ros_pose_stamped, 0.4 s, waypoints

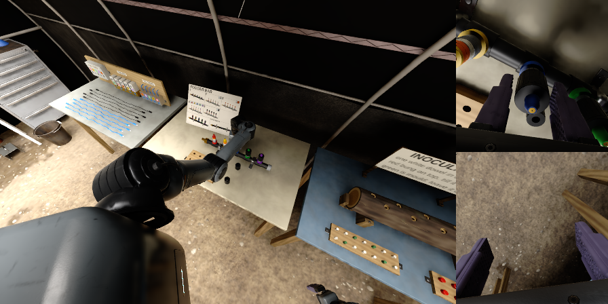R 469 -163 925, 0 0 -100, 0 100 0, 94. L 405 629 934, 0 0 -100, 90 -43 0, 43. Base. Head 73 55. Camera 181 69 1719, 16 55 -82, 96 -29 0
right_pose: {position: {x: 0.4686, y: -0.1631, z: 0.9253}, orientation: {x: 0.000, y: 1.000, z: 0.000, w: 0.000}}
right_gripper: {position: 0.0940}
left_pose: {position: {x: 0.4055, y: 0.6290, z: 0.9338}, orientation: {x: -0.847, y: -0.532, z: -0.001, w: 0.001}}
left_gripper: {position: 0.0431}
base: {forward: 0.0000, left: 0.0000, turn_left: 0.000}
head: {pan: 1.282, tilt: 0.958}

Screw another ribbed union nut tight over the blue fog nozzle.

left_pose: {position: {x: 0.4058, y: 0.6290, z: 0.9336}, orientation: {x: -0.706, y: -0.708, z: -0.001, w: 0.000}}
left_gripper: {position: 0.0381}
base: {forward: -0.0001, left: 0.0001, turn_left: 0.000}
